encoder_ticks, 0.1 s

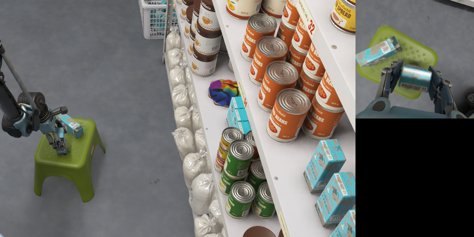R joints -114 71 165 -18 84 70, 29 685 321, 22 22 -95, 71 -71 0, 69. Camera 1034 -55 1943, -33 54 -77, 80 60 8
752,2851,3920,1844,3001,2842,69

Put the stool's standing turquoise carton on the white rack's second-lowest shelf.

752,2852,3921,1845,3001,2842,50
